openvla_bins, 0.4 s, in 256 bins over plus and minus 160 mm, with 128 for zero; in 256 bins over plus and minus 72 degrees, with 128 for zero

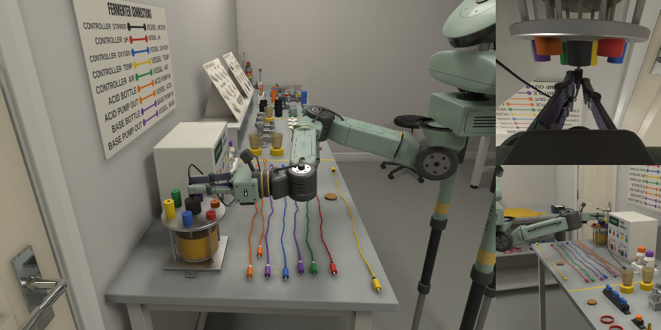R -121 52 785, -99 5 12, -8 39 -91, 13. Base. Camera 528, -4 -93 -37

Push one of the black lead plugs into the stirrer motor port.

128 136 131 128 128 128 0 128 128 128
